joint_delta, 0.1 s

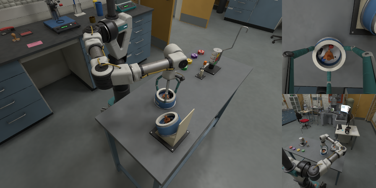R joints 92 35 -85 95 -91 95 1, 523 -75 67, 0 -1 -100, -51 -86 1, 114, tips 0 -64 199, 55 32 200, -55 32 199. Torso joints 315. Base. Camera 855 -701 767, -46 53 -71, 76 65 0

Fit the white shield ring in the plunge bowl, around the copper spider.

R498501499502498498500485t500511500i484492500m517490500 B500500500
